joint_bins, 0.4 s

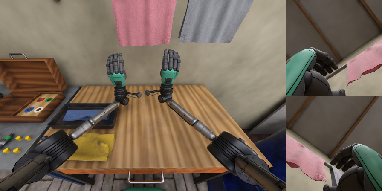R joints 49 16 -47 65 -137 -83 148, 609 -108 1152, 72 1 70, -70 1 72, 44, tips 15 17 124, 21 76 126, 4 76 125, -13 77 122, -28 79 109. L joints 51 17 -52 63 -133 -87 147, 606 108 1138, 71 0 70, 70 0 -71, 44, tips 15 -17 124, 21 -76 125, 4 -76 125, -13 -77 122, -27 -79 109. Torso joints 250. Base. Head 0 34. Camera 140 0 1311, 75 0 -66, 0 -100 0

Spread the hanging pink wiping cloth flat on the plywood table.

132 127 129 126 129 130 129 95 128 131 128 128 125 128 128 126 129 128 124 128 127 124 128 132 127 129 126 129 130 129 94 128 125 128 128 131 128 128 132 128 128 132 128 128 131 128 128 128 128 128 128 128
